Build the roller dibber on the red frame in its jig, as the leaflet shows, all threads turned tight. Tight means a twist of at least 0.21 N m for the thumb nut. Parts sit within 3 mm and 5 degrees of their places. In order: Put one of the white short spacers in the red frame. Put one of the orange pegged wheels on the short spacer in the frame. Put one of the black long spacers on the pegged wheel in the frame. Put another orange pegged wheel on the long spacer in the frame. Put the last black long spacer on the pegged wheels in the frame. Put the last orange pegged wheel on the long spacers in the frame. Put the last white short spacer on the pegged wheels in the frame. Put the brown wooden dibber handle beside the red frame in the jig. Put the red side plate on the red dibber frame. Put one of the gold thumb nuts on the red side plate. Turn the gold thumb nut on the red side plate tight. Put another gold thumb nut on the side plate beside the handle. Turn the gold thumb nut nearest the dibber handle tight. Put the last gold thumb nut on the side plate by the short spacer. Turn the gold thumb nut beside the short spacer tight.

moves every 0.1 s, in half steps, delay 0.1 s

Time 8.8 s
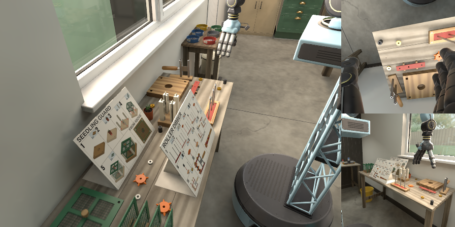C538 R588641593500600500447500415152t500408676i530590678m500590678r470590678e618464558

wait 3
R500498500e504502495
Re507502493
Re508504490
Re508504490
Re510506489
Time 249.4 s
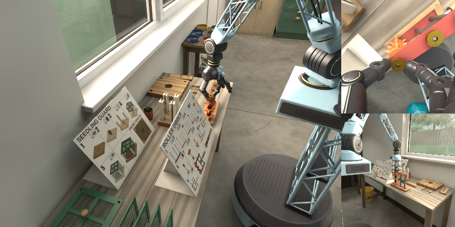C538 R551673511500600500592500540026t500474676i530610668m500524678r470610667e594509460

R502502499500598500500
R499502498500598500500t500501500
R500502500500588500500m500499500
R500502500500574500500t500499500m500501500
R500502500500546500500
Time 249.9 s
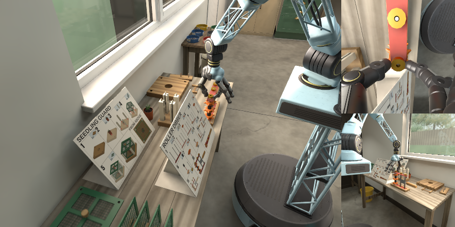C538 R551673511500600500588500453026t500474676i530610668m500524678r470610667e590516446

R500502500t500499500m500501500
R500500500500502500500t500499500
Rt500497500m500502500
hold
R500500500500496500500i500502499m500502500r500502499
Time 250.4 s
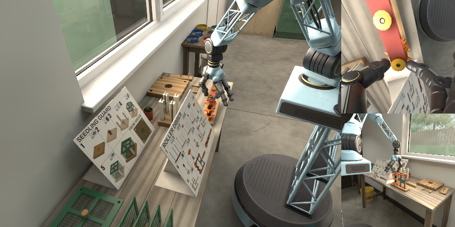C538 R550673510500600501576501435031t500472676i530610668m500526678r470610667e589518443

R501498502500472500500i500508495r500508495
R501494502500444500500i500510492r500509494
R501494502500422500500i500509493r500509493
R500498500500408500500i500505496r500507494e515476542
R500500500500404500500r500505496
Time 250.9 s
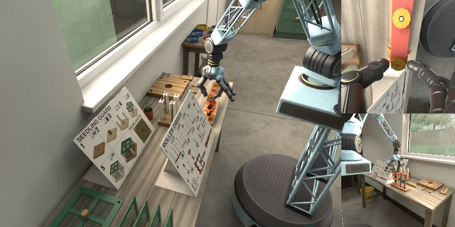C538 R550672511500600500597500476034t500470676i530619662m500528678r470620660e591514448

R500500500500402500500i500504496
R501498502500400500500r500502499
R500498500500400500500i500504496
R500500500500400500500i500503497
R500500500500398500500
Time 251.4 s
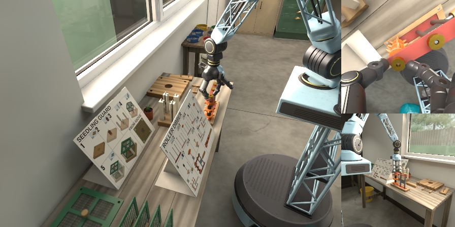C538 R550672511500600500577500564034t500470676i530621660m500528678r470625657e595508462

R500500500500398500500
R500498500500396500500i500503497
R500498500500396500500
R500500500500396500500i500503497
R500500500500394500500i500503497
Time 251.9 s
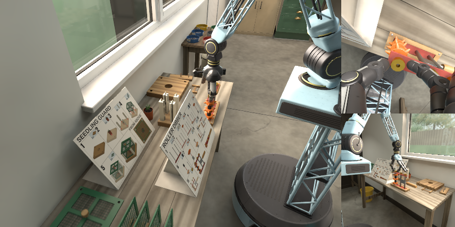C538 R550672511500600501491499600034t500470676i530619662m500528678r470625657e599504474

R500500500500394500500i500503497
R501498502497394499500i500507494
R501500502499394498500
R500500500500396500500t500502500m500497500
R501500497500404500500m500498500
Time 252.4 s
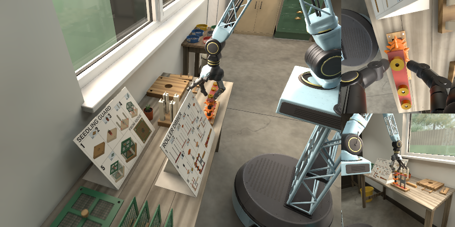C538 R550672511500600501411500545034t500470676i530623658m500528678r470625657e602502487

R500500500500422500500t500503499i500499501m500495498r500498502
R499500503498456501500t500501500i500500499m500498500r500499500
hold
Rt500503499i500499500m500497499r500499501
Ri500499501m500497499r500499501
